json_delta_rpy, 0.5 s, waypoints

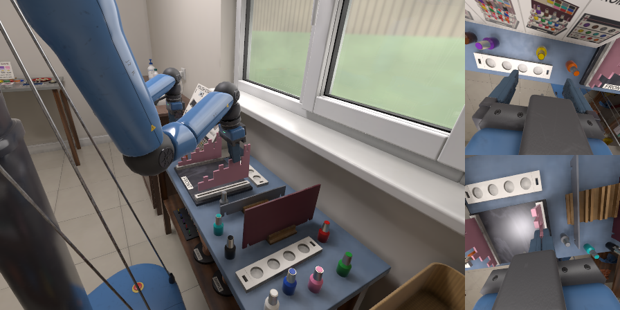R 471 21 147, 17 0 -98, 1 -100 0, 6. L 378 425 131, 0 0 -100, 0 -100 0, 94. Base. Camera 112 -607 535, 43 78 -46, 88 -47 3

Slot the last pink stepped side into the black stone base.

{"right": {"position": {"x": -1.2, "y": 2.3, "z": -5.0}, "rotation": {"roll": 0.2, "pitch": 0.1, "yaw": 0.1}, "grip": 0.00}, "left": {"position": {"x": -0.1, "y": -0.3, "z": 0.2}}, "base": {"forward": 0.1, "left": -0.1, "turn_left": 0.0}}
